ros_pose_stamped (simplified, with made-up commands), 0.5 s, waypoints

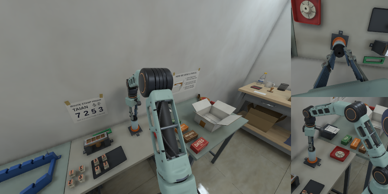R 600 -14 1014, 1 1 -100, -53 85 1, 32. Base. Camera 5 105 1541, 81 -30 -50, -34 -94 0
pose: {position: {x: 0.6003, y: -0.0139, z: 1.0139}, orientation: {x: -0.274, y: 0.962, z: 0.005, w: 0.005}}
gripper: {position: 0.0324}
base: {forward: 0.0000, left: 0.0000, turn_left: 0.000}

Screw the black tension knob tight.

pose: {position: {x: 0.5984, y: -0.0152, z: 1.0128}, orientation: {x: 0.312, y: 0.950, z: 0.007, w: -0.005}}
gripper: {position: 0.0000}
base: {forward: -0.0001, left: 0.0000, turn_left: 0.000}
